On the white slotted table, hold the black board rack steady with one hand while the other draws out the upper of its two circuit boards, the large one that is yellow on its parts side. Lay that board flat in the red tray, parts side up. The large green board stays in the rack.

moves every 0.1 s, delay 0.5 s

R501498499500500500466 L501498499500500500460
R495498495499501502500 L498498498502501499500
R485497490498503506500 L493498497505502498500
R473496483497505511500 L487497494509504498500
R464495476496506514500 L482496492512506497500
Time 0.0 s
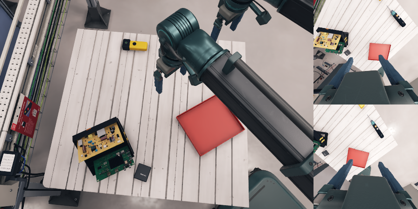C571 R551670365500600500577500564080e570607347 L509670327500600500577500564080e527607306

R461492473495507515500 L479494490514506497500
R460490472494508516500 L477492490514506498500
R461488472493509516500 L477490490515505499500
R464486473492509515500 L477489490515505500500
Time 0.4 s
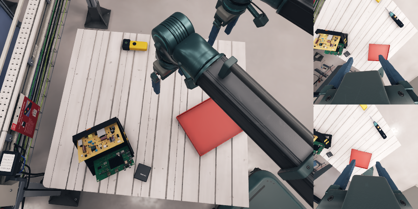C571 R546670362494600498579506561056e569607346 L507670326502600505578496562077e525607304

R465484474491508514500 L476487488515504501500
R466482475491508514500 L475486487515503502500
R468481475490509514500 L474484485515503504500
R470479475490509513500 L474483485515503505500
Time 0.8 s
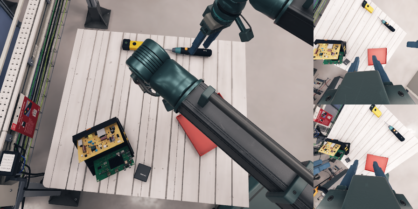C571 R529668351472596493581528551046e567607340 L498668322506597524583481552040e514607291

R471478476490509513500 L473481483515502505500
R472477477489509513500 L472480482515501506500
R475477478488509512500 L472479480514500507500
R477476479488509511500 L472479479513499508500
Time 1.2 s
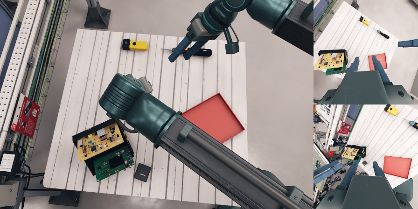C571 R514662340451586486579550536046e564607334 L487664317507589544586473542040e505607276

R478475480487508511500 L472478477513499509500
R480474481487508511500 L472477475513498509500
R481474482487509510500 L472476473512497509500
R482474483486509510500 L472476472512497510500
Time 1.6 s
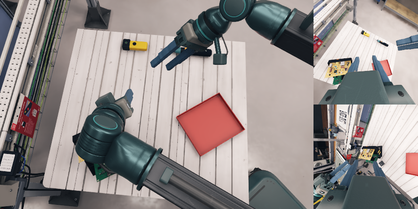C571 R501654330434573481571568516046e563607328 L474657309501578563590472534040e497607259

R484474484486508509500 L473476471511497511500
R486474486486508509500 L474476469510496511500
R487474487485508509500 L475476468509495510500
R488475487485507508500 L476476467509494510500
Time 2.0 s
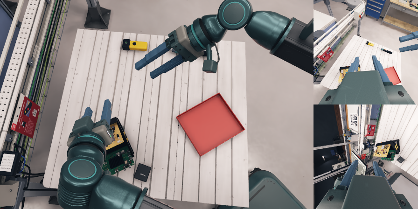C571 R491644322422558478561579493046e561607322 L461648299491564576592477531040e492607243

R489475489485507508500 L477477466508494510500
R491475490485508508500 L479477466507494511500
R493479492486507507500 L482480470506495509500
R495483493489505505500 L486483474505495507500
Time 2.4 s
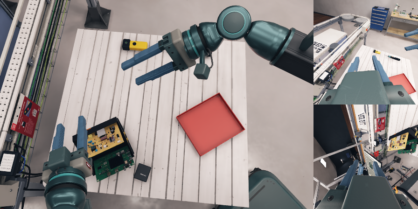C571 R484634316412542478548582469046e560607316 L449639286478550584594487533040e489607228

R498488497493503503500 L492488484503497505500
R500493499497501502500
L501497499
hold
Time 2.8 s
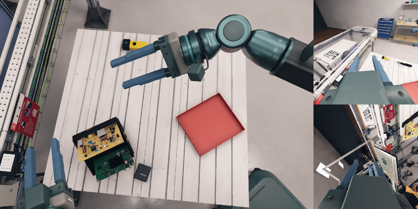C571 R478625311406528480534577447046e559607311 L439630272464536586592497540040e487607214

hold
hold
hold
L504497500
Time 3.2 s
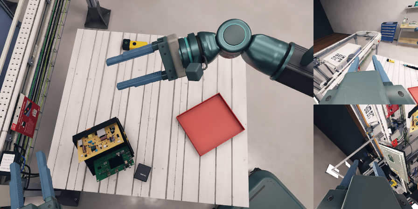C571 R477622310404522482529574439046e559607309 L436627266460531586591500542040e487607208

hold
hold
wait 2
R502501500 L502500500
R502505500e500507500 L502505500e501507501
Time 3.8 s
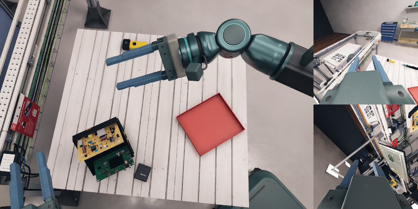C571 R477622310404522481529574439046e559607309 L436627266460531586590500543040e487607208

R502511500e500513500 L502510500e501513501
R502516500e500518500 L502515500e501518501
R502521500e500521500 L502520500e500521501
R502525500e499522500 L502525500e500522502
R502526500e499523500 L502526500e500523502
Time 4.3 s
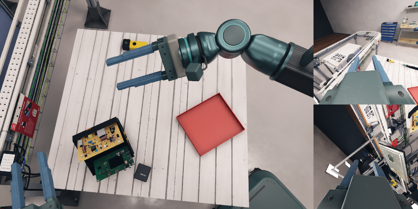C571 R477623310404523481529574439046e559608309 L436628266460531586591500543040e487608208

R502524499e499522500 L502524500e500522501
R502524499e499522500 L502523500e500522501
R502523500e499522500 L502522500e500522501
R502522500e499522500 L502522500e500522501
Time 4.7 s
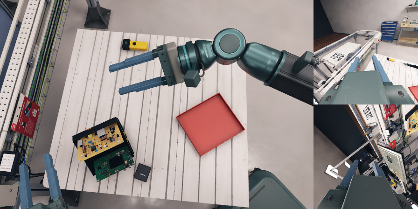C571 R477631310404523481530574439046e559615309 L436636266460531586590500543040e487615208

R502523500e499522500 L501523500e500522501
R502524500e499522500 L501523499e500522501
R501523500e499522500 L502522499e500522500
R501522500e499522500 L502522500e501522500
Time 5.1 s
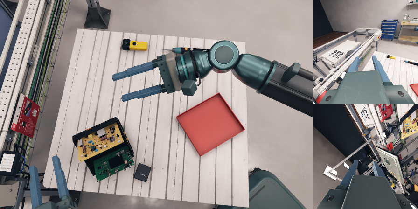C571 R477642310405524482530573439046e559625309 L436647266460532586590500543040e487625208

R502522500e499522500 L502522500e500522501
R502523500e500522500 L502523500e500522501
R502523500e499522500 L502523500e500522501
R502523500e499522500 L501523500e500522501
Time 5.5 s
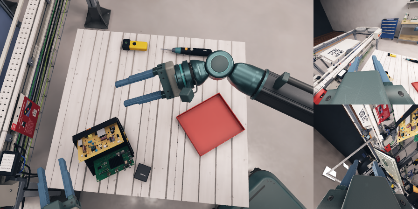C571 R477652310405524482530573439046e559635309 L436657266460532586590500543040e487635208

R502522500e499522500 L501522500e500522500
R501522500e499522500 L502522499e500522500
R501521500e500522500 L502520499e501522500
R502517500e500522500 L502516500e501522500
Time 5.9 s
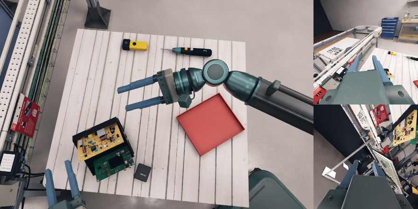C571 R477661310405524482530574439046e559645309 L436667266460532586590500543040e487645208

R502511500e501516500 L501511500e501516500
R502505500e500508500 L501504500e500508500
hold
hold
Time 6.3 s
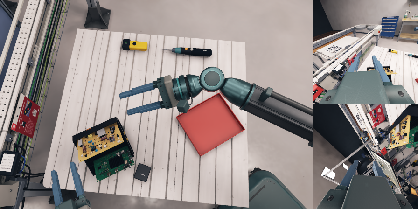C571 R477671310405524482530574439046e559655309 L436677266460532586590500543040e487655208

hold
R501501500 L502500500
R501505500e500508500 L502505500e501508500
R502511499e500513500 L502511500e501513500
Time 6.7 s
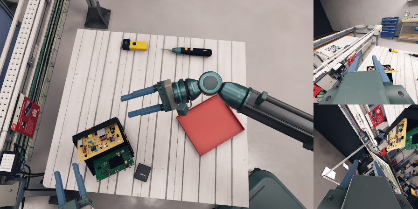C571 R477676310404522481529574439046e559662309 L436681266460531586590500543040e487662208

R502516499e500518499 L501516500e501518500
R502521500e499521500 L501521500e500521501
R501525500e499522500 L502525500e500522501
R501526500e499522500 L502525500e501522501
R501525500e499522500 L502524499e500522501
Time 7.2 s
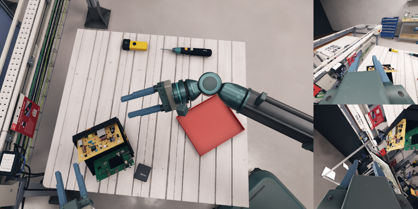C571 R477678310404522481529574439046e559663309 L436683266460531586590500543040e487663208

R502524500e499522500 L501524499e500522501
R502523500e500522500 L501523500e500522501
R502522500e500522500 L501522500e500522501
R501522500e500522500 L502521500e501522501
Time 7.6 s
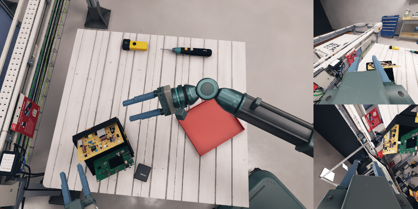C571 R477688310405523481530574439046e559672309 L436693266460532586590500543040e487672208

R501524500e499522500 L502523500e501522501
R502524500e499522500 L502523500e500522501
R502522500e500522500 L501522500e500522501
R502523500e500522500 L501523499e500522500
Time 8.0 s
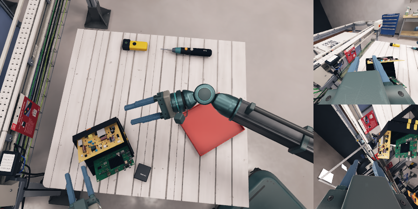C571 R477698310405524481530574439046e559682309 L436704266460532586590500543040e487682208

R501522500e499522500 L501522499e500522500
R501523500e499522500 L501523500e500522501
R501522500e499522500 L502522500e501522501
R501523500e500522500 L502522500e501522501
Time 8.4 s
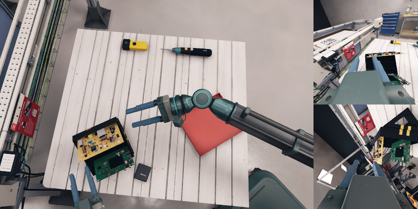C571 R477708310405524482530573439046e559692309 L436714266460532586590500543040e487692208

R502523500e500522500 L501522500e500522501
R502521499e500522500 L501520500e500522500
R501516500e501522500 L501516500e501522499
R501511500e500516500 L501510499e501516499
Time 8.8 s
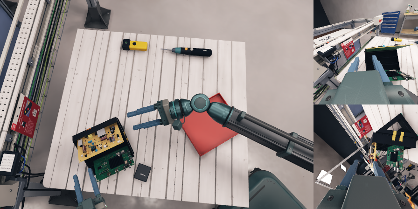C571 R477718310405524482530574439046e559702309 L436724266460532586590500543040e487702208

Re500507500 L501504500e501507500
hold
L502497500
hold
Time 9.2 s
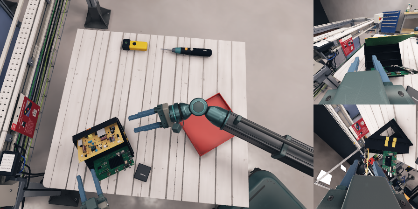C571 R477728310405523481530574439046e559712309 L436733266460531586591500543040e487712208

hold
L501498501
L497501507499499499500
L493505514497499499500
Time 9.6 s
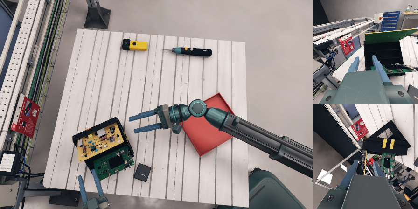C571 R477730310404522481529574439046e559716309 L436735266460531586590500543040e487716208

L488512522494500498500
L484518526491500496500
L484523527489500495500
L488523525489500495500
L493516518492500496500
L497509510495500498500
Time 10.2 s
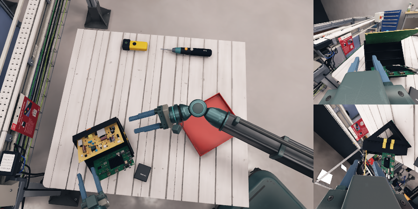C571 R477730310404522481529574439046e559716309 L435737269459533585590500543040e486716211

L498508508495500498500
L497509509494500498500
L498506506
hold
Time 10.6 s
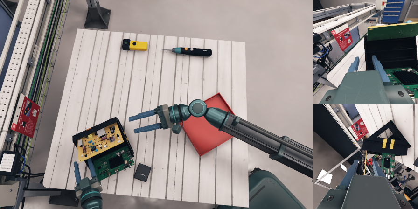C571 R477730310404522481529574439046e559716309 L428746280462548579590500543040e477716224

L501498500
hold
R500499499 L501498500500500500460
R496499497
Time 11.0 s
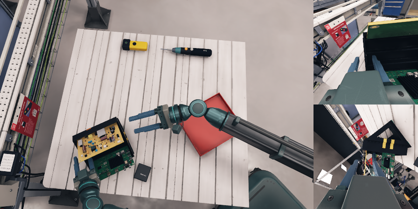C571 R477730310404522481529574439046e559716309 L426751285464556575590500543040e473716230

R489499495500501500500
R479500490501502499500
R472501487501502499500
R478500490 L501497500
R488498494
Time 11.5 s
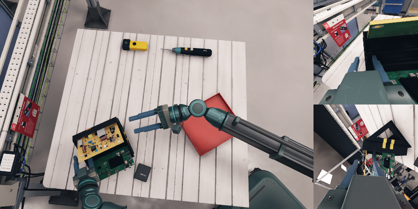C571 R477730310404523481529574439046e559716309 L426752285464557574590500543040e473716231

R491498495
R490498494
R493498496
hold
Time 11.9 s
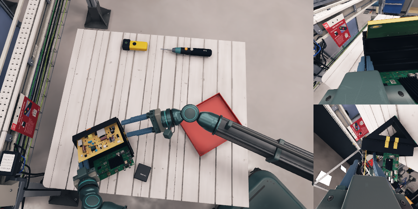C571 R468731306404524484529574439046e551716305 L426752285465557574590500543004e473716231

hold
hold
hold
hold
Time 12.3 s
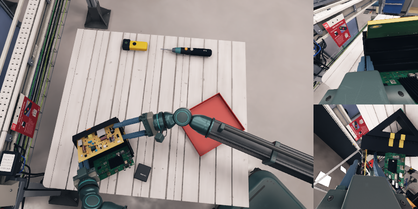C571 R463731304404524484529574439046e545716303 L426752285464557574590500543004e473716231

R503497500
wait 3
R501496498500499501460
R501494496499498502460
R501495497499498502460
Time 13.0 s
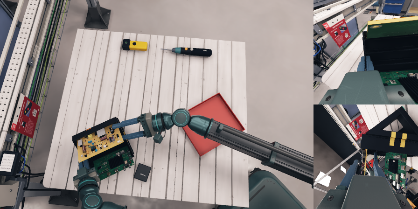C571 R462731303404524484529574439046e545716302 L426752285464557574590500543004e473716231

hold
hold
R501498500500500500466
hold
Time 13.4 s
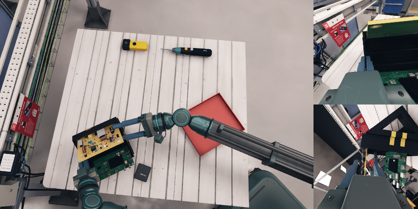C571 R462731303404523483529574439046e545716302 L426752285464557574590500543004e473716231

hold
hold
hold
R503496498500499501500
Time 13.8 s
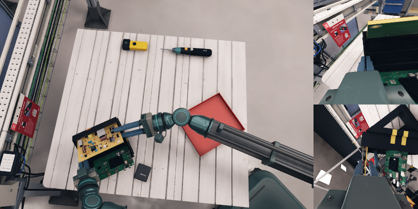C571 R462730302404522481529574439012e545716303 L426752285464557574590500543004e473716231

R504494497499498502500
R506492495499497503500
R508490494498496504500
R510488492498495505500
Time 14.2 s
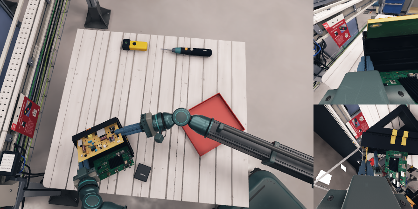C571 R462730302404522482529574439001e545716303 L426752285464557574590500543004e473716231

R512486491498494505500
R513485491497493506500
R513485491497493505500
R511487492497495505500
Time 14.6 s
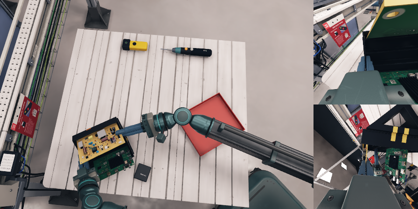C571 R464728301404519479529574439001e546716303 L426752285464557574590500543004e473716231

R509489493498496504500
R505492496499497503500
hold
R501496500
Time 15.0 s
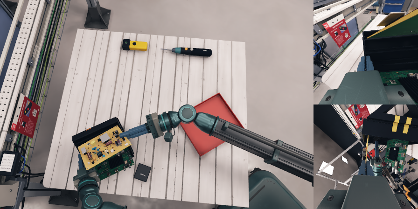C571 R468723297406512469529574439001e550716304 L426752285465557574590500543004e473716231

hold
hold
hold
R512495509502501503500 L501497500500500500540
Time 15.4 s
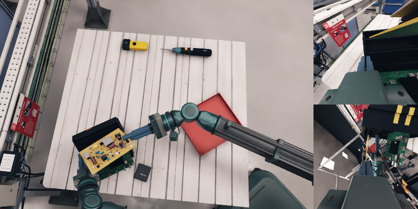C571 R471721295407507464529574439001e552716305 L426752285465557574590500543004e473716231

R524493518506502505500 L501497500500500500540
R536493527510503507500 L501497500500500500540
R542494530513503507500 L501497500500500500540
R546497532515504506500 L501497500500500500540
R548500530517503505500 L502496499501500500500
R549502527517503504500 L504492496503500501500
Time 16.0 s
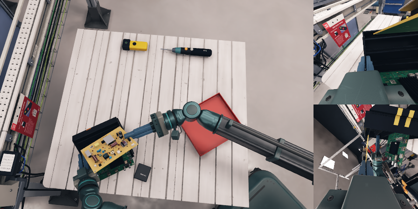C571 R474720298406506465527576441001e553716306 L426752285465557574590500543004e473716231

R550503525518502503500 L506487492505500503500
R551504521517502503500 L509481485508500504500
R552505520517501502500 L511476479511500505500
R553507517517501500500 L514470473513500506500
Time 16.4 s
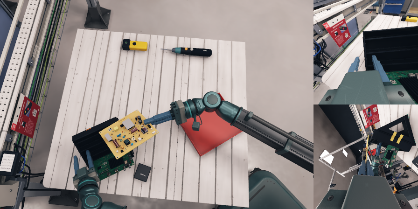C571 R491719310404505471518588457001e570716313 L426752285465557574590500543044e473716231

R553508515516501499500 L516466467514500507500
R554509511515500498500 L519466463513500507500
R554510510513500497500 L521471461511500505500
R553513508510501495500 L525481460507500503500
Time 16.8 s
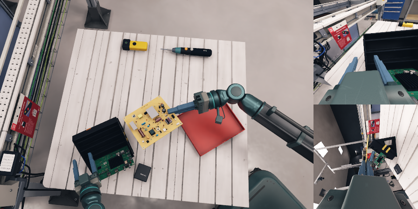C571 R513722320403509476514597481001e590716319 L428747280462548579590500543050e476716226

R553516506508501493500 L530491461
R554517504507501492500 L536496464
R552517502505501492500 L539498470
R543514500504501493500 L535498478
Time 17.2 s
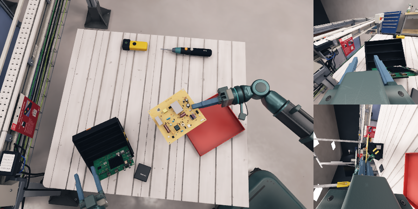C571 R536727326404517479516599505001e611716321 L435734266458528586590500543050e485716210

R531509500503501495500 L526498485
R516504500 L514499492
hold
hold
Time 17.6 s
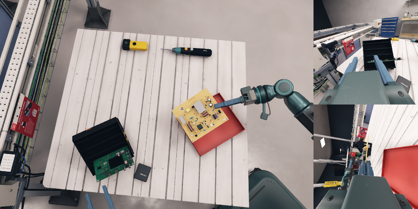C571 R559734329406529483526595516001e630716319 L448731250458524588590500543050e498716195

hold
hold
hold
hold
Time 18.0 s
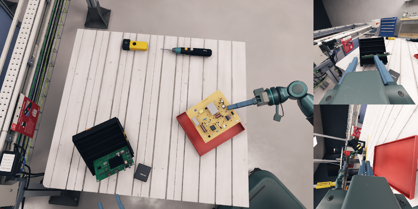C571 R570738329408535485533593519001e641716317 L458731245458524588590500543050e509716189

L500498500
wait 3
R501500499 L501500499
R501507499e500508499 L501507499e500508500
R501514500e500516500 L501515499e500516500
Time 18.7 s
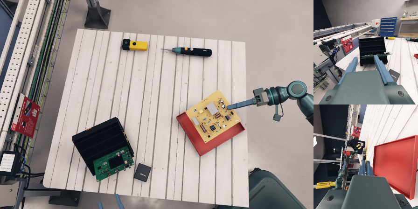C571 R569738329408536485533593519001e641716317 L457731245458524588590500543050e509716189

R501519500e500521500 L501519500e500521500
R501517500e500519500 L501517500e500519500
R501510499e500512500 L501510500e500512500
hold
hold
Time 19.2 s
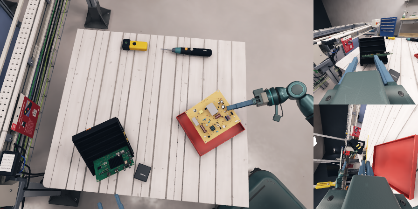C571 R569740329408536485533593519001e641717317 L457733245458524588590500543050e509717189

hold
hold
R501502498501500499500
R500506496502500497500
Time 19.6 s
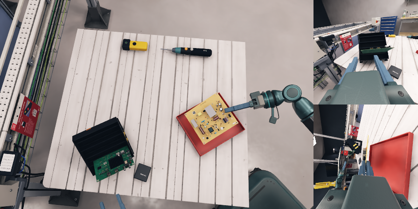C571 R569747329408536485533593519001e641725317 L457740245458524588590500543050e509725189

R497509493503500495500
R495511492503500494500
R496508493503500496500
R497504496502500497500
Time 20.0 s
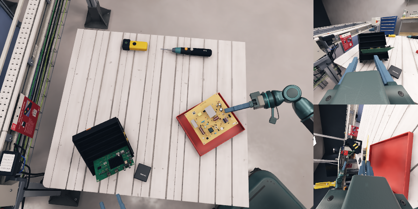C571 R569748329408536485533592519001e641725317 L457740245458524588590500543050e509725189

R497504497502500497500
R496505497502500497500
R497502497
hold
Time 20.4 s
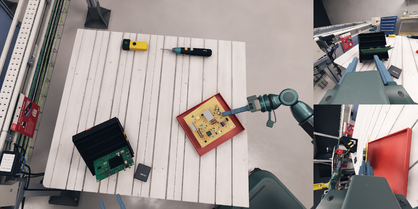C571 R568752326411544487540589523001e638725314 L457740245458524588590500543050e509725189

hold
R501498500
R501498500500500500540
R501498500500500500540
